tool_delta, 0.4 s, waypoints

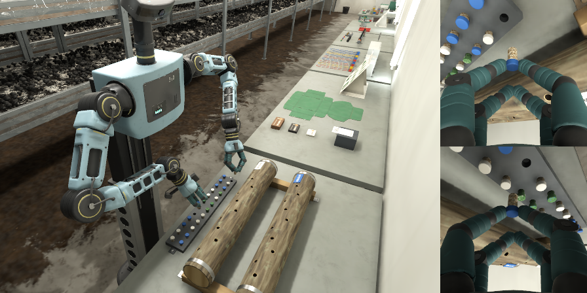R -53 795 818, 52 84 13, -33 6 94, 10, tips 19 -15 130, 19 12 131, -19 7 130, -19 -5 130. L 99 793 1019, 17 86 -48, 96 -2 29, 10, tips 19 12 130, 19 -15 131, -19 -6 130, -19 6 130. Base. Camera 898, 2 55 83, 100 -3 0

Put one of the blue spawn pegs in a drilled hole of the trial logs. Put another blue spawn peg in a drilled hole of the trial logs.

R387413476516480467490t500508497i500486494m500488495r500511494 L384580464491489505490t500492497i500514494m500512494r500488494 B500500500
